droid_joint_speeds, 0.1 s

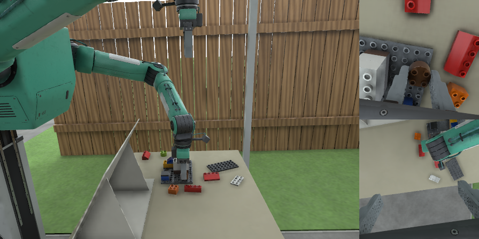R joints 113 15 -91 84 -68 97 -110, 578 6 504, 0 0 -100, 0 100 0, 110. L joints 75 23 -109 90 75 -66 -110, 553 77 37, 0 0 -100, -4 -100 0, 30. Torso joints 707. Base. Camera 548 -773 521, -1 96 -29, 100 -1 -4

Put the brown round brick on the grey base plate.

[0.00, 0.00, 0.00, 0.00, 0.00, 0.00, 0.00, 0.00, -0.03, -0.02, -0.01, -0.04, -0.02, 0.02, -0.01, 0.99, 0.000, 0.000, 0.000, 0.00]
